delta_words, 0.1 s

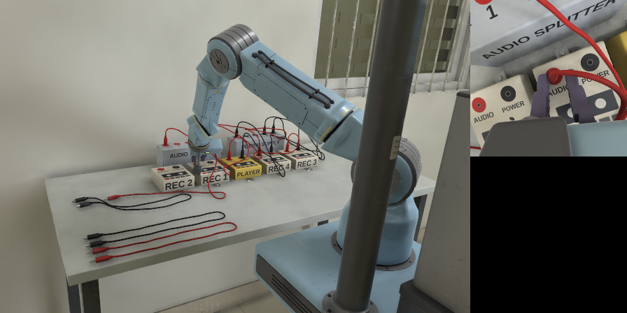R -112 455 1243, -16 77 62, 95 -3 30, 20. Base. Camera 519, 2 33 94, 100 -5 0

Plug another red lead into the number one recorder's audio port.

R right 1 up 5 near 3 B500500500
